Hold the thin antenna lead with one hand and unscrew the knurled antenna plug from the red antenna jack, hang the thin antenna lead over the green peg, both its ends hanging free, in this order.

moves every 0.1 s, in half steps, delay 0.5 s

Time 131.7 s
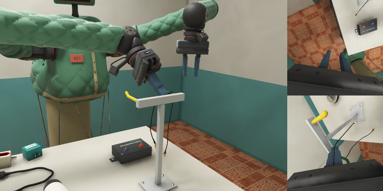C515 R518542399554565447482571568000e365494396 L548537462500600500400500504029e586465582

R498500502500498498500
hold
hold
R498496500
hold
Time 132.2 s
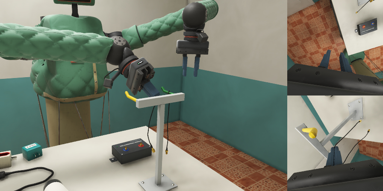C515 R517546399563562453482571568000e360499395 L548537461500600500400500504029e586466582

hold
hold
hold
hold
hold
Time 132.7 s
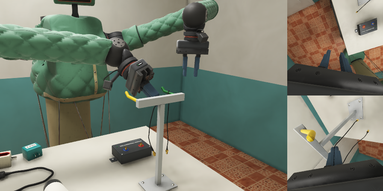C515 R517547399564561453482571568000e360499395 L548537462500600500400500504029e586466582

hold
hold
hold
hold
hold
